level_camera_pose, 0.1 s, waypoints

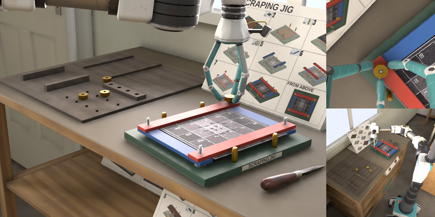R 169 445 1248, 0 100 -1, -55 0 -84, 33, tips 0 -23 199, 20 11 199, -20 12 199. Base. Camera 508, 0 36 93, 100 0 0
R542611562500600499445500416033t500500500i500500500m500500500 B500500500

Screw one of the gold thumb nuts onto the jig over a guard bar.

R542611562500600500450500414033t500501500
